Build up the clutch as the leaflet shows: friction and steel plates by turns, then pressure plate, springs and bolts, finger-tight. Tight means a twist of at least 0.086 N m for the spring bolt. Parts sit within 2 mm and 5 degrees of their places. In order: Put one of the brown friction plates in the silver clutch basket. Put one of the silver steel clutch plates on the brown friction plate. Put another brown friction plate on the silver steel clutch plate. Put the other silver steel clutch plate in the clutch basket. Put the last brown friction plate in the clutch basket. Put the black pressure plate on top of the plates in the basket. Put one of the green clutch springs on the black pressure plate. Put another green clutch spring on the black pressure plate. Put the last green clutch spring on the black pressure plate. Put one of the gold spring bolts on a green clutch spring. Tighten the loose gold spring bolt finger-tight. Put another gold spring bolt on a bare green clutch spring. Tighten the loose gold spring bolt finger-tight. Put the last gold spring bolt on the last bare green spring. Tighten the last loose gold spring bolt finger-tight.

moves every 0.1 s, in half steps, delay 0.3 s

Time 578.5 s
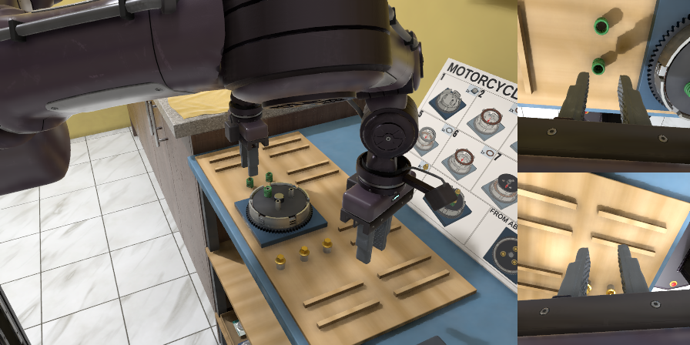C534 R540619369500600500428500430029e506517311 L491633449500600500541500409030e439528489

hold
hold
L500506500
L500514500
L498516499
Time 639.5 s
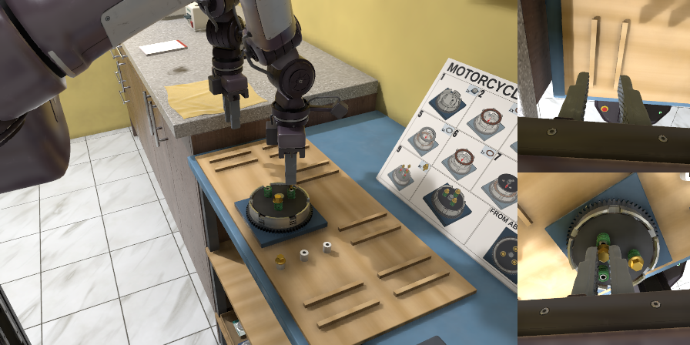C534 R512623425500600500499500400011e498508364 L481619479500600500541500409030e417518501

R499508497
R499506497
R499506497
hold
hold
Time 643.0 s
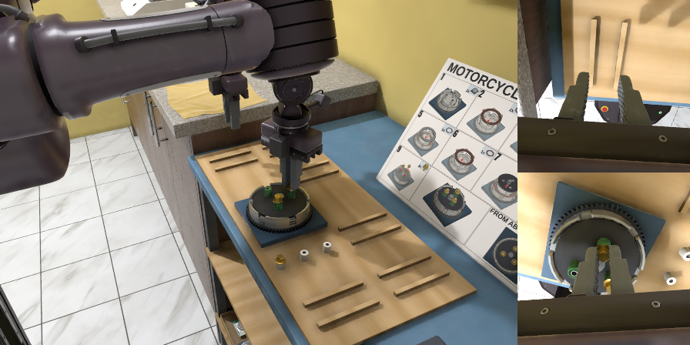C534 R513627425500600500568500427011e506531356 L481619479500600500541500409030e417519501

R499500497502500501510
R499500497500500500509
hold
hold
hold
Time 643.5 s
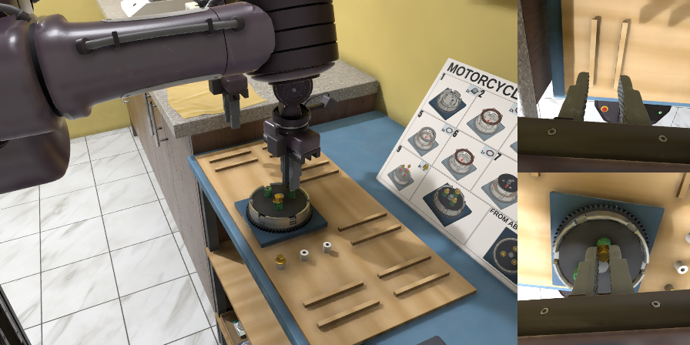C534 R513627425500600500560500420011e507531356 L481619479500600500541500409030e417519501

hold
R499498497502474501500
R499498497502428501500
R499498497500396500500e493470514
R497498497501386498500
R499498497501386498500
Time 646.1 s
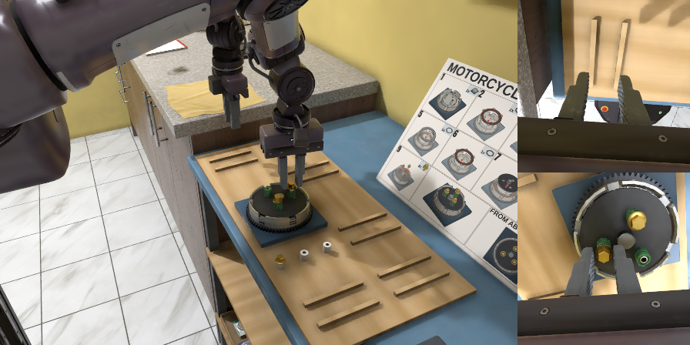C534 R513626425500600500403500477020e502516362 L481619479500600500541500409030e417519501

R499498497500460500500
R499498497500490500500
hold
hold
R499498497500502500480
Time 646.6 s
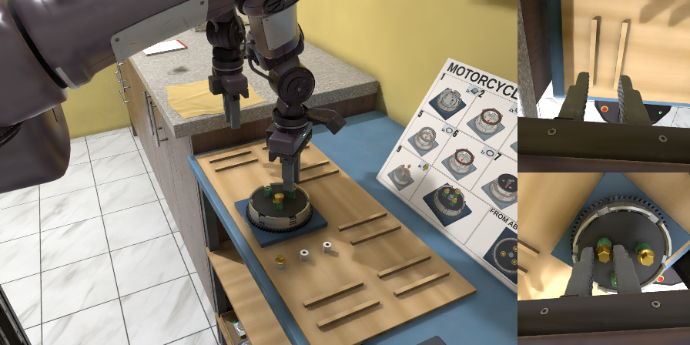C534 R513627426500600500461500408020e501515363 L481619479500600500541500409030e417518501

hold
hold
hold
R499500497
hold
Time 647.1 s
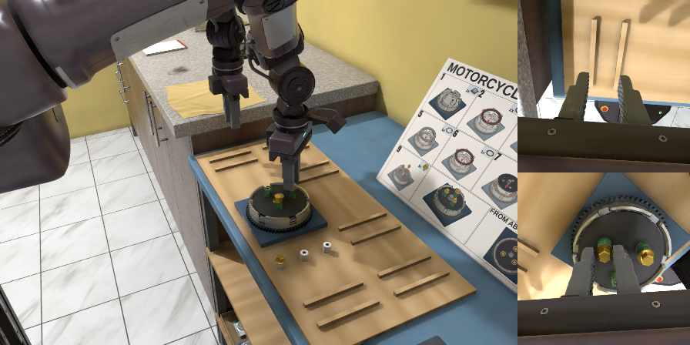C534 R513626426500600500461500408012e501515363 L481619479500600500541500409030e417518501

R499500497502526501500
R499500497502572501500
R499500497502604501500
R499500497502612501500
R499500497500614500500
R498500499500614500500
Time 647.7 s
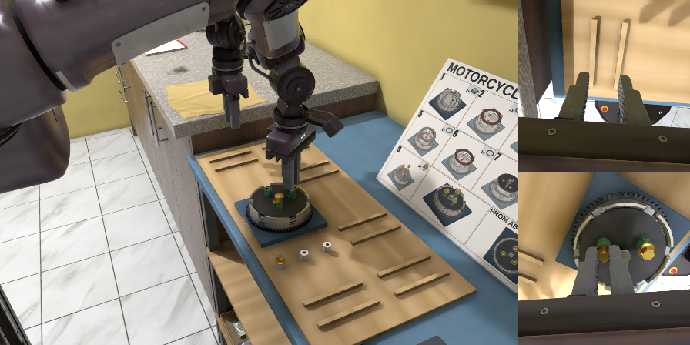C534 R513626425500600500447500415011e502517362 L481619479500600500541500409030e417518501

R498500499503612499500
R498500499503612499500
R498500499502614501500
R498500499502614501500e500514500
R498500499502614501500e499502504
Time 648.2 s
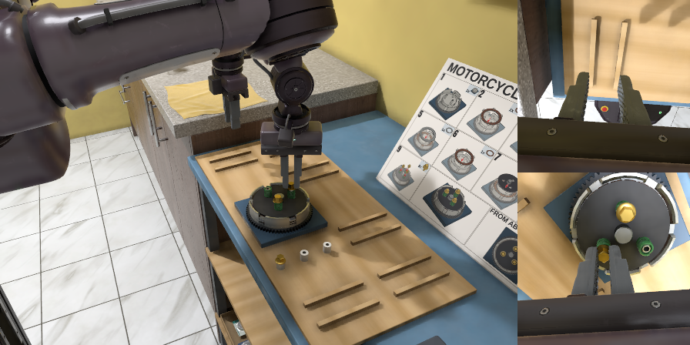C534 R513627425500600500401500517011e506526358 L481619479500600500541500409030e417518501

R498500499500612500500e497502508
R498500499500612500500e497504508
R499500497502614501500e499506504
R499500497502614501500e499500504 Le504504499
R499500497500614500500e498498506
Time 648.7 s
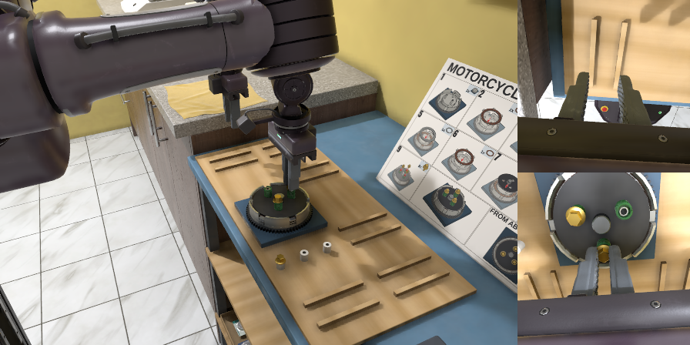C534 R513627425500600500470500595011e506530357 L481619479500600500541500409030e417518501

R498500499500614500500e498504506
R498500499500614500500e501504503
R498500499502614501500e499506502
R498500499502612501500e499502502
R499500497500612500500e498498506
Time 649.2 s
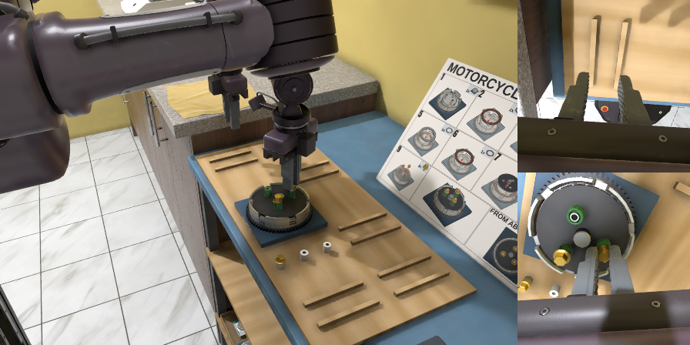C534 R513627425500600500571500571011e506530357 L481619479500600500541500409030e416519501

R499500497500614500500e499506504
R499500497500614500500e498500506
R498500499502612501500
R498500499502588501500
R498498499500542500500
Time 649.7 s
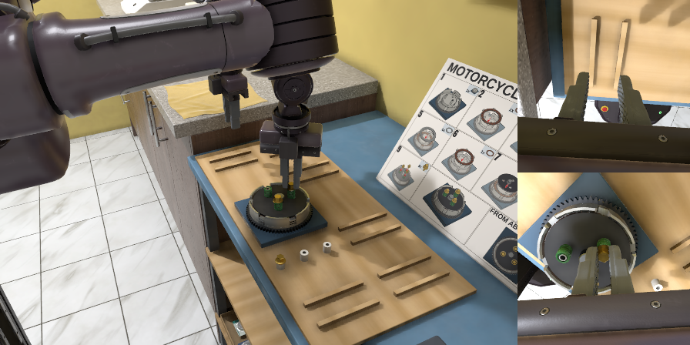C534 R513627425500600500598500481011e506530357 L481619479500600500541500409030e416519501

hold
hold
R498498499502500501510
R498498499502500501509
hold
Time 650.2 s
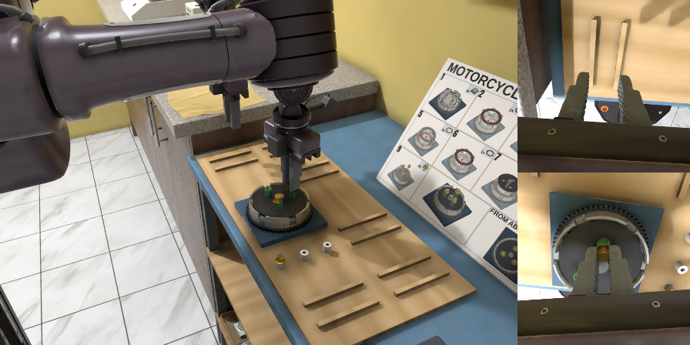C534 R513627425500600500560500420011e507533356 L481619479500600500541500409030e417519501

hold
hold
hold
R499500496500492500500
R499500496500450500500e497482509
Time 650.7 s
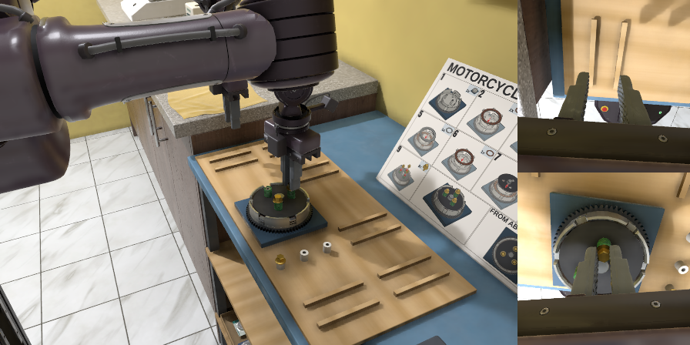C534 R513627426500600500560500420019e507533356 L481619479500600500541500409030e416519501

R499498496501408498500
R499498497501390498500
R497498497500386500500
R499498497500386500500e489468517
R499498496500388500500
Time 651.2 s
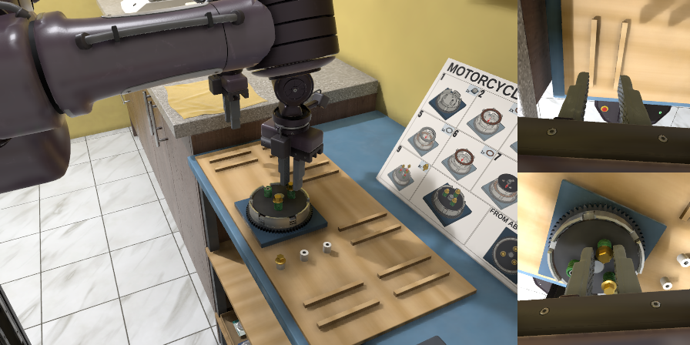C534 R513627426500600500579500439020e506529357 L481619479500600500541500409030e416519501

R499498496500388500500
R499498497501386498500e486472521
R499498497501386498500
R499498497500388500500e491486514
R497500497500386500500e495496507
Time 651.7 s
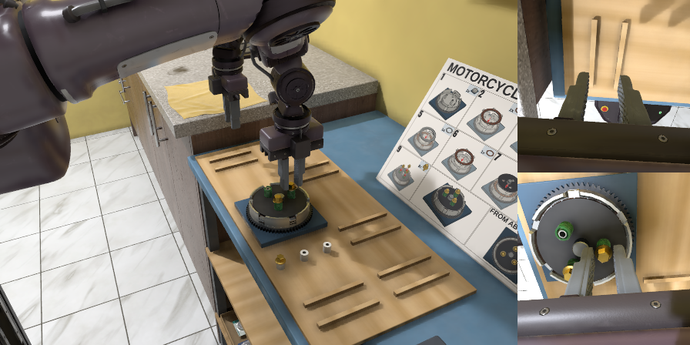C534 R513627425499600500586500551020e504521360 L481619479500600500541500409030e416519501

R499500496500386500500e499502504
R499498497500388500500e501508503
R499498497501388498500e498502506
R499498496501386498500e499502504
R499498497500386500500e501508503
